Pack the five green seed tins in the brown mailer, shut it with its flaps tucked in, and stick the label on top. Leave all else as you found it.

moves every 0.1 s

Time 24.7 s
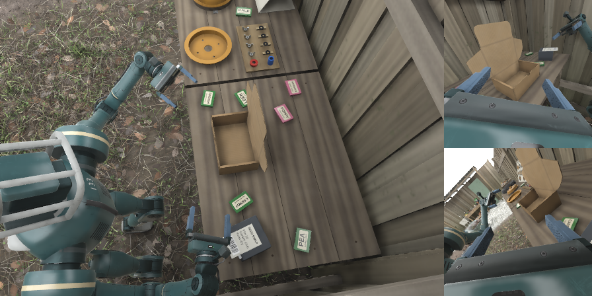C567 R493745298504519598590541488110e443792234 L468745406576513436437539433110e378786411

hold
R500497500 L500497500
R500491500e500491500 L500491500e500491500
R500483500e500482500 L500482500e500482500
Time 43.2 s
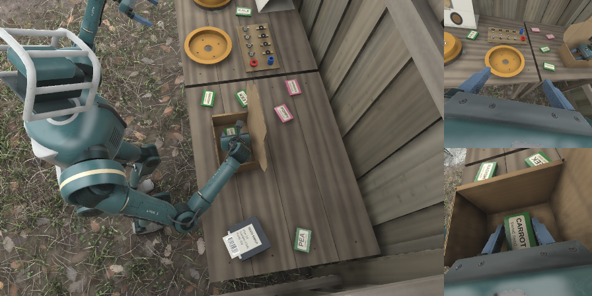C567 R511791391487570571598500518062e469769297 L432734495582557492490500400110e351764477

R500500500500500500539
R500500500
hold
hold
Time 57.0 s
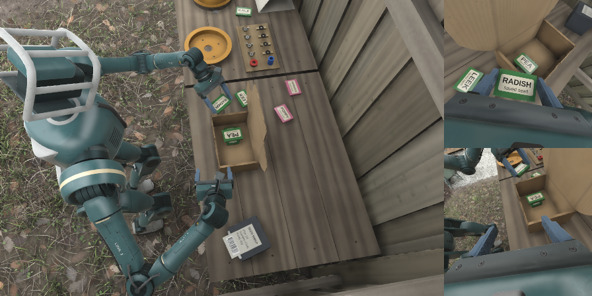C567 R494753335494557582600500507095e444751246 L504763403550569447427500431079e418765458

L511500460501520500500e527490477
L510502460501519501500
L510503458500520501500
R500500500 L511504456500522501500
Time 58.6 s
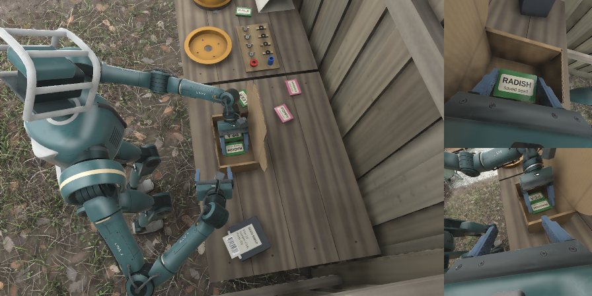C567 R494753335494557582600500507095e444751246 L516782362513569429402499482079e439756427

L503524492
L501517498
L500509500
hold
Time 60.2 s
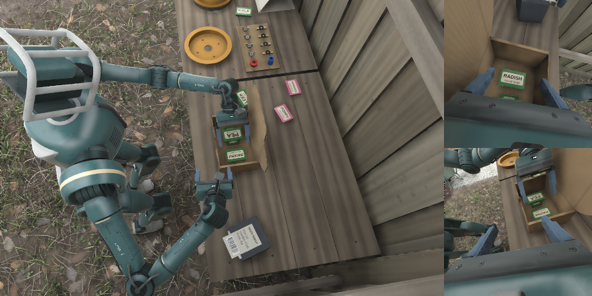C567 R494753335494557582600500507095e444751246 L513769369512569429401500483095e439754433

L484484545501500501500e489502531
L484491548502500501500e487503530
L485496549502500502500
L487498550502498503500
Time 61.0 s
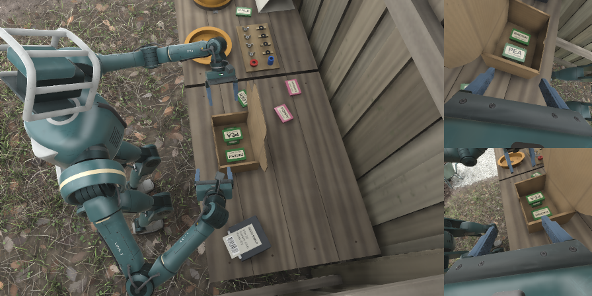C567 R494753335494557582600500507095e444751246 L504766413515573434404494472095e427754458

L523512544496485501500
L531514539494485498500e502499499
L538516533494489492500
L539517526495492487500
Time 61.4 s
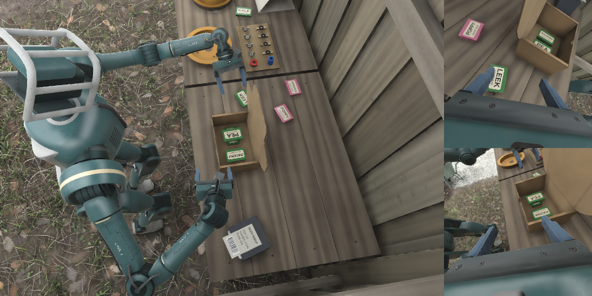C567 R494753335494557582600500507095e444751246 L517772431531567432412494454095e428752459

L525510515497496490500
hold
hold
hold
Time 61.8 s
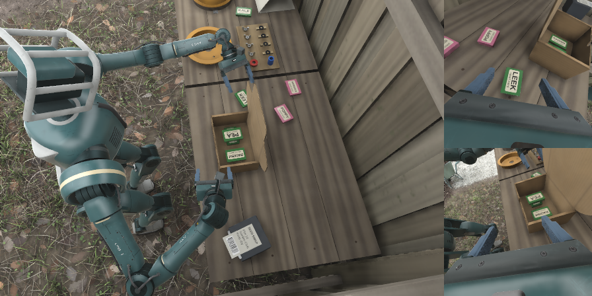C567 R494753335494557582600500507095e444751246 L523774435539562431413500451095e429751457

hold
hold
L509520491
L516538484
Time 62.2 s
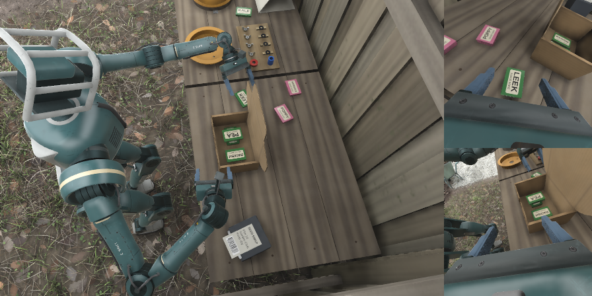C567 R494753335494557582600500507095e444751246 L526780432538562431413500451095e430751456

L513539486
L506528494
L501515499
L500505500
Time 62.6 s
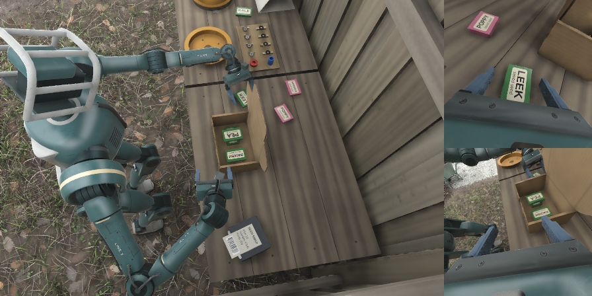C567 R494753335494557582600500507095e444751246 L528791430538562431413500451095e434751449

hold
hold
L500500500500500500460
L500500500500500500460
L500500500500500500460
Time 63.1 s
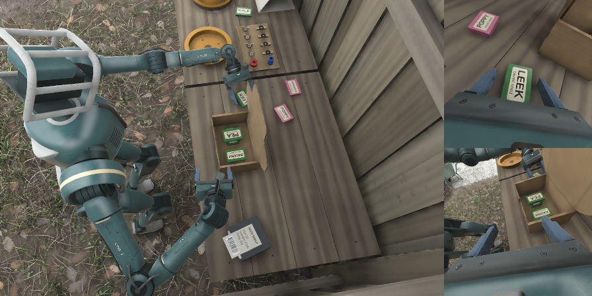C567 R494753335494557582600500507095e444751246 L528791430539562431413500451081e434751450

L500499500500500500464
hold
L500500500
hold
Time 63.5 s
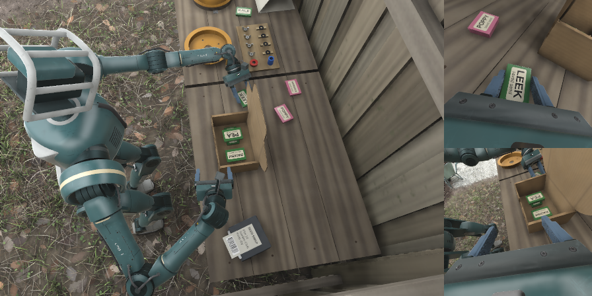C567 R494753335494557582600500507095e444751246 L528791430538562431413500451053e434751450

hold
L499498500
L493483499499502499500
L484468498499504499500
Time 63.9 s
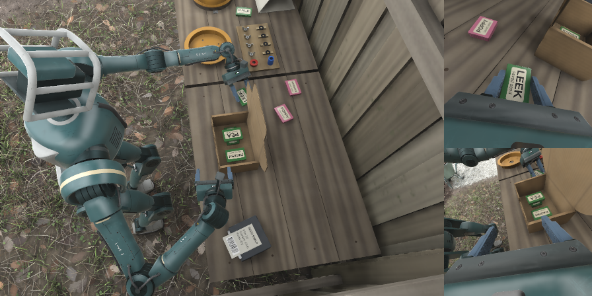C567 R494753335494557582600500507095e444751246 L526785430538561430412500453053e433752451

L470465495498506499500
L460470491498509498500e472521519
L462472484498510499500
L472472475499509500500
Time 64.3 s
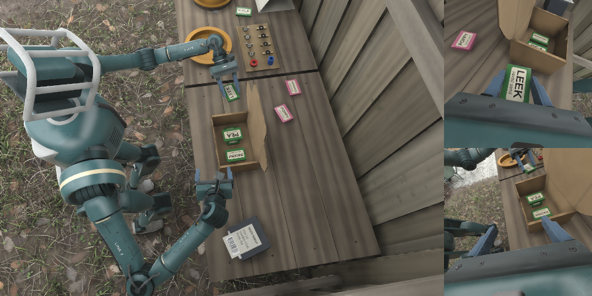C567 R494753335494557582600500507095e444751246 L511772424531559425407502463053e422760459

L483474464500508500500
L491477455501506501500
L499483453501504501500
L504491454500503501500
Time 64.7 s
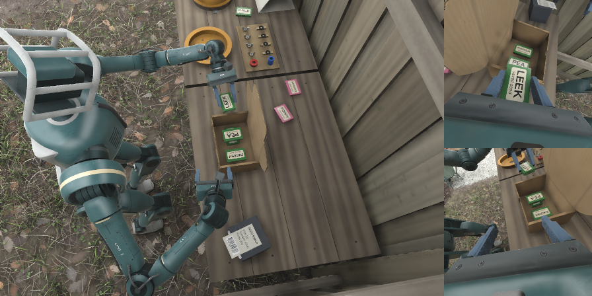C567 R494753335494557582600500507095e444751246 L508763405524560424404501471053e425759456

L506497452500503501500
L507499449500503500500e516501472
L507501448500503500500
L506503449500504501500
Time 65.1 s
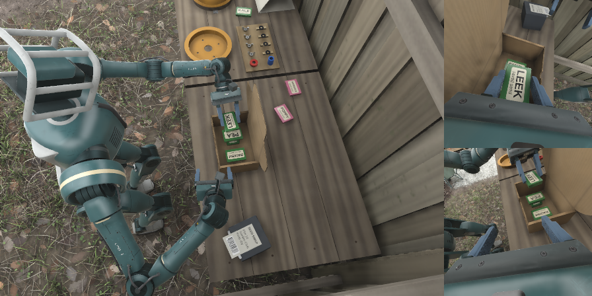C567 R494753335494557582600500507095e444751246 L511763382519561423403500476053e432759445

L505504449501506500500
L504505451501506500500
L502503470501504500500
L501500491
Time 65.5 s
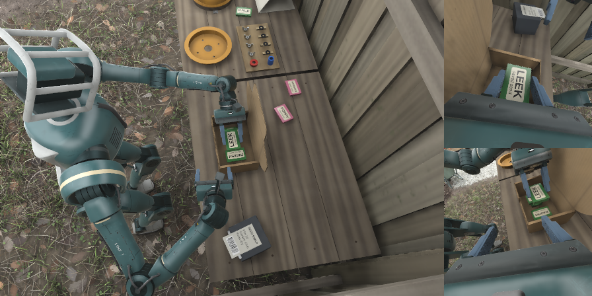C567 R494753335494557582600500507095e444751246 L512765366513562423401500483053e438755434

hold
hold
L505518493
L509535487
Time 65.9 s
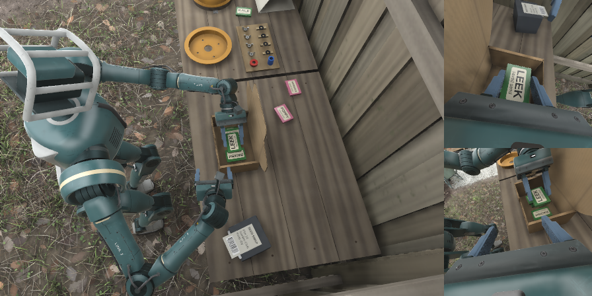C567 R494753335494557582600500507095e444751246 L513770364513562422401500483053e438756432

L511540485
L510537486
L506531491
L502524497
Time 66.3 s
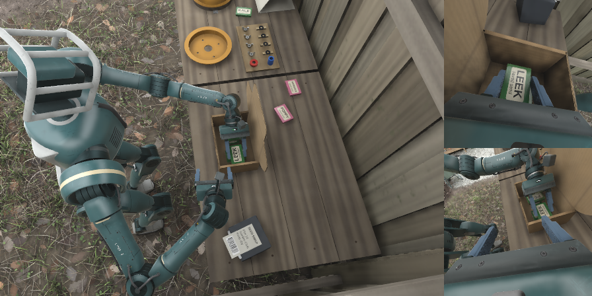C567 R494753335494557582600500507095e444751246 L517785359513562422401500483053e439758425

L500513500
hold
hold
L500504501501500500527
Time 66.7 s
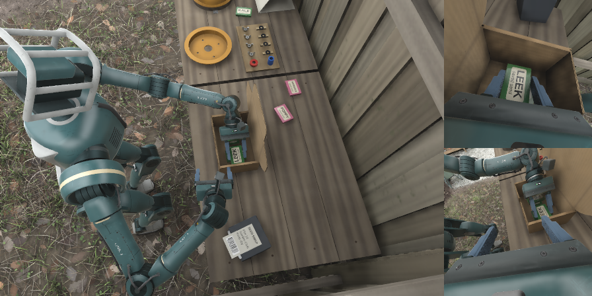C567 R494753335494557582600500507095e444751246 L517786359513561422401500483053e439758424

hold
hold
L500500500500500500500
hold
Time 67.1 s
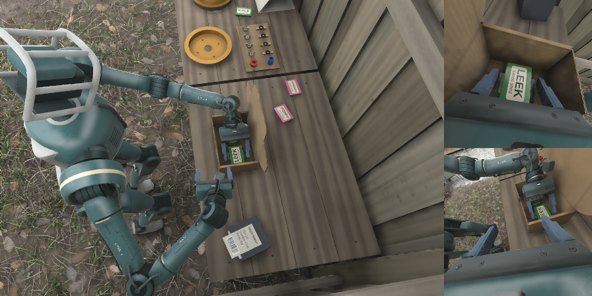C567 R494753335494557582600500507095e444751246 L517787359513562422401500483080e439758424

L500500500
L500497501
L499482504e501498503
L498465508
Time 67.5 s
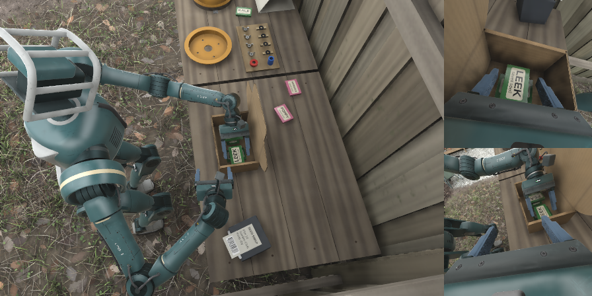C567 R494753335494557582600500507095e444751246 L517782360513562422401500483080e439758425

L495457515
L492458522
L490470534499500498500
L488483543499499497500
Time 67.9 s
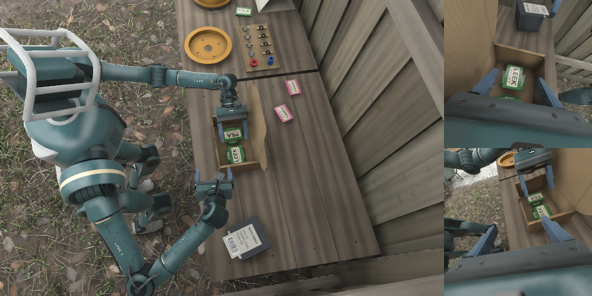C567 R494753335494557582600500507095e444751246 L513766373515561422402502482080e438756435

L487492546500498498500e484510530
L489494545500498499500e484508526
L491496545500497500500
L493498546501496501500
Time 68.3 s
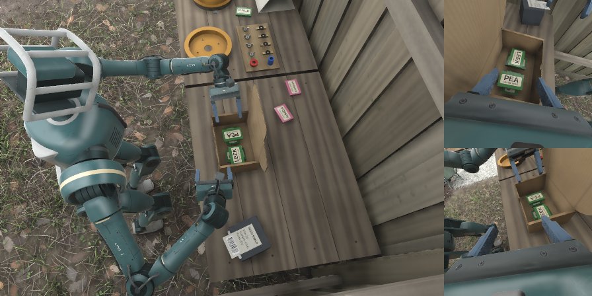C567 R494753335494557582600500507095e444751246 L508764393520561424403504478080e430759448

L496499546501494502500
L499500545501492503500
L501501545501490503500
L502501546500488503500
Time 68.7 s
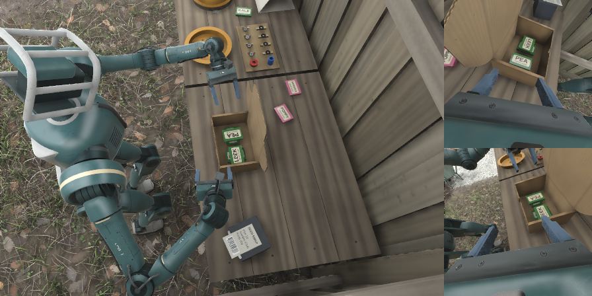C567 R494753335494557582600500507095e444751246 L508764413527563428406500465080e424758458

L504501548498487502500e487501515
L505502548497487500500
L506504549496487497500
L506504547496488496500
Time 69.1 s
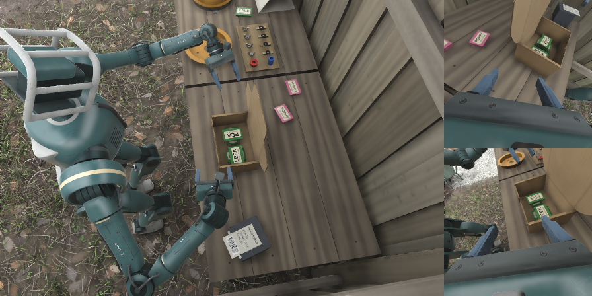C567 R494753335494557582600500507095e444751246 L510765435542559431415499447080e418759465

L504502529498493497500
L502501510
hold
L500500499
hold
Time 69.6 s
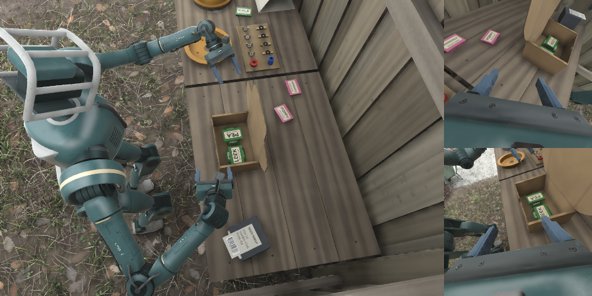C567 R494753335494557582600500507095e444751246 L511765440546558432417500444080e415759467

hold
L500500499
hold
L500500499
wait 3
B501501499
B503505497
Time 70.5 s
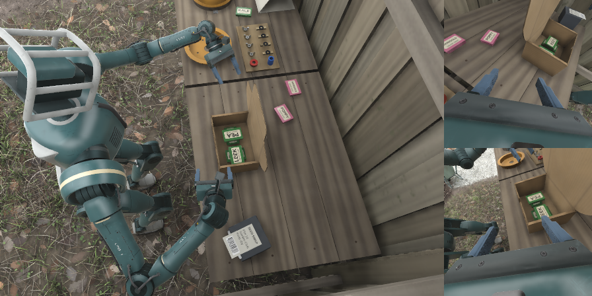C567 R494753335494557582600500507095e444751246 L511765440546558432417500444080e416759467

B506511494
B510518490
B513523487
B516527484
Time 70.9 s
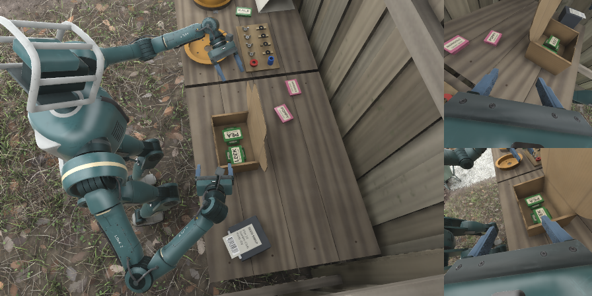C567 R495753340497557582600500504095e442751253 L514765444544558431416500446080e420759474

B518530483
B519533481
B519534481
B520534480
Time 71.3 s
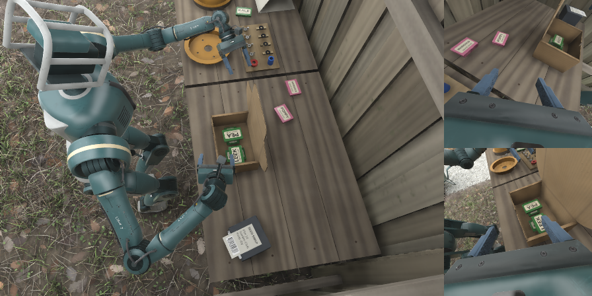C567 R497753350501557582600500498095e440751265 L522765452540558429413500451080e430759487

B520533481
B518531482
B516528484
B514524486
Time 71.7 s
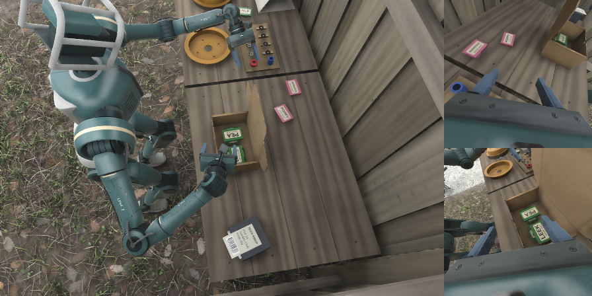C567 R500753359506557582600500493095e438751278 L531766460536558427410500456080e441759500

B512520488
B508515491
B505509495
hold
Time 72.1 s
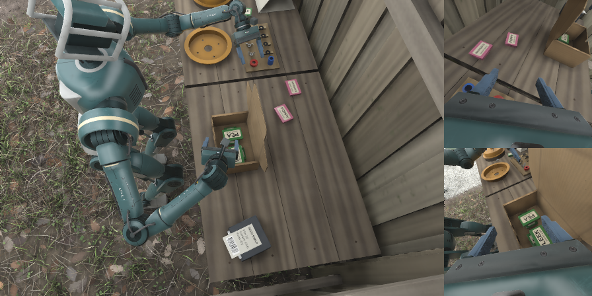C567 R501753364508557581599500490095e437751284 L535766464534558426409500459080e446759506

hold
hold
hold
hold
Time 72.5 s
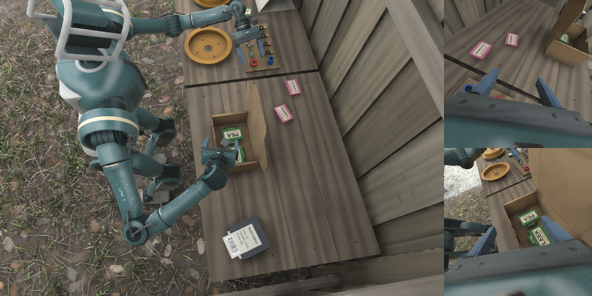C567 R501753363508557581599500490095e437751284 L535765464534558426409500459080e446759506

L499502523501493502500
L498504547503486504500
L497504556504483504500
L497505554503483504500
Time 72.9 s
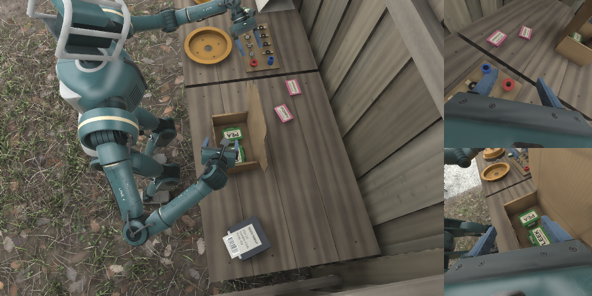C567 R501753364508557581599500490095e437751284 L534767480543562434417498444080e440758513

L497504554503484505500
L497504555503484505500e487495514
L497504555504483504500
L496506555504483505500
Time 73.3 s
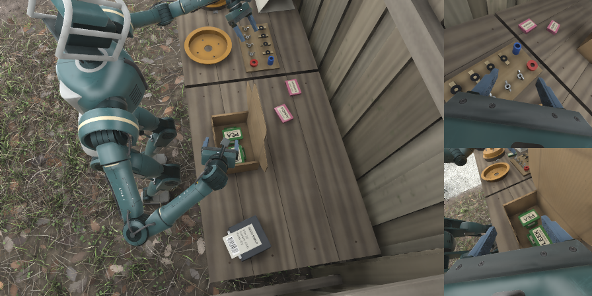C567 R501753364508557582599500490095e437751284 L533769504554568450434496425080e434756520

L496505555503483505500
L496504554503484504500
L496504554504484504500
L496505555504483505500
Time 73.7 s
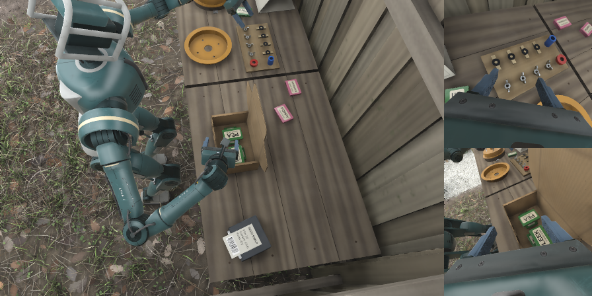C567 R501753364508557582599500490095e437751284 L531771528559574467456496410080e430751525

L495505555504483505500
L495504555504484504500
L495504555504484504500
L494504550503484504500
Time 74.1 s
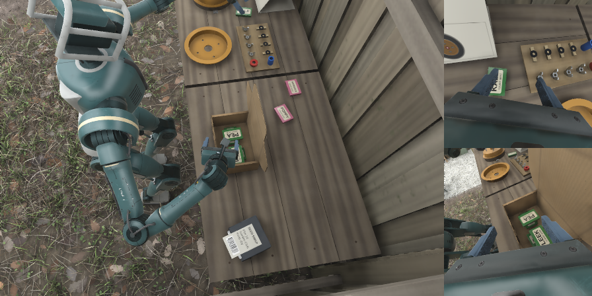C567 R501753364508557582599500490095e437751284 L529773553559579486480498402080e431745527

L496502530502490503500
L499501510
hold
L501500499
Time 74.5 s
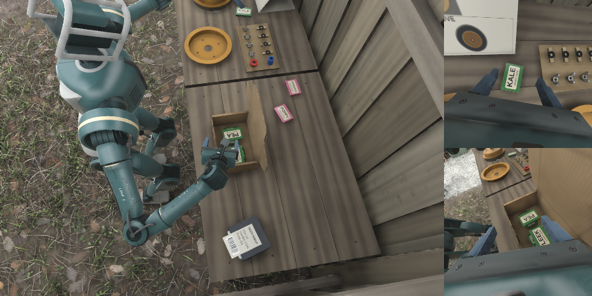C567 R501753363508557581599500490095e437751284 L528774561558581493488500401080e432743528

L502502500
L506514503
L511527507500499500500
L512532508
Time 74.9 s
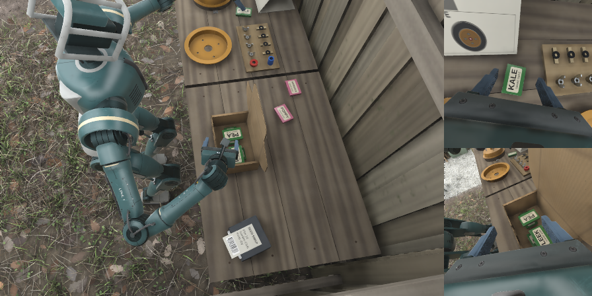C567 R501753363508557581599500490095e437751284 L531780563558581493489499401080e436742525

L510530507500499500500
L505524504
L501518501501499500500
L500510501
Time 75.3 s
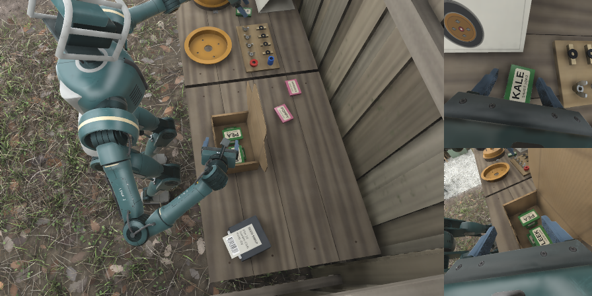C567 R501753363508557581599500490095e437751284 L533791564558581494490500401080e443740521

hold
hold
hold
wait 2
L499500501
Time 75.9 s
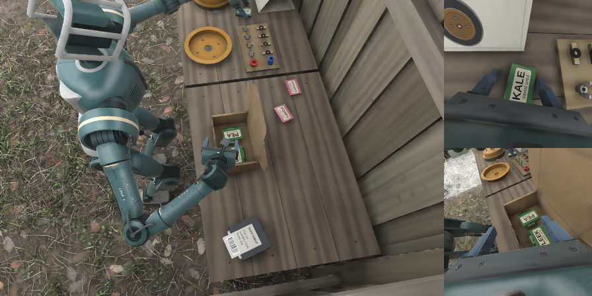C567 R501753363508557581599500490095e437751284 L533791565558581494490500400080e443740520

hold
hold
hold
L500499500500500500465
hold
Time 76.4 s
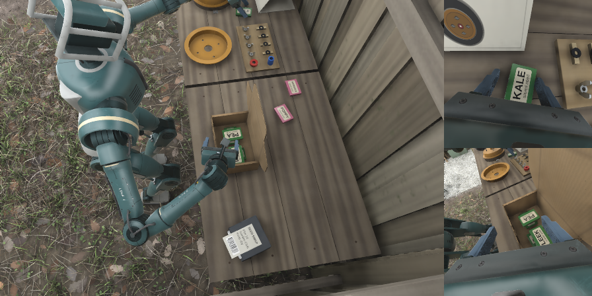C567 R501753364508557582599500490095e437751284 L533791565558581494490500400070e443740520

hold
hold
hold
hold
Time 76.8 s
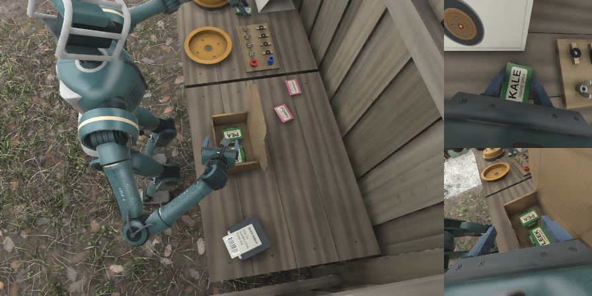C567 R501753363508557582599500490095e437751284 L533791565558581494490500400053e443740520

L500492497500501500500
L500476491500504500500
L499469478500508500500e485510508
L496474462500514500500
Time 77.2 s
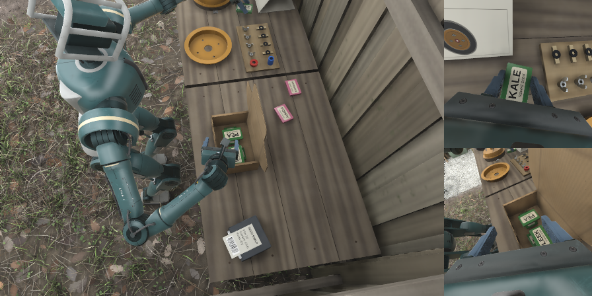C567 R501753363508557582599500490095e437751284 L533781558558581490481500402053e439743523

L495481452499518500500
L495483448499519500500
L494483448499519500500
L494483448499519500500
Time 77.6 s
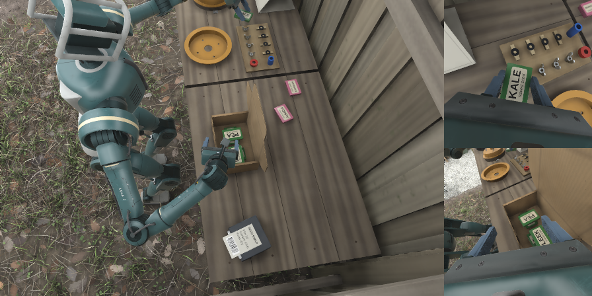C567 R501753364508557582599500490095e437752284 L530774535552581474455500411053e433748525

L495483449499519500500
L494483449499519500500
L495486460499515500500
L498493481
